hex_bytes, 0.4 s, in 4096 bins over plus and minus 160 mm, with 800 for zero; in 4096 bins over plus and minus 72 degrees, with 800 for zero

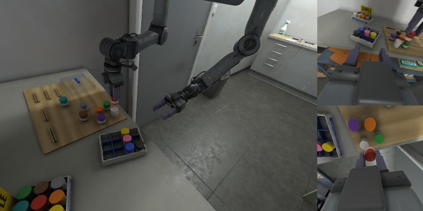R -144 415 545, 0 100 0, -60 0 80, 33. L 70 448 497, -74 21 -64, -66 0 75, 60. Base. Camera 527, 9 63 77, 99 -14 0

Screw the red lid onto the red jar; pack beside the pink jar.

6CB5377EA7FE7F92D3FFF8008008008008008005D8800800800
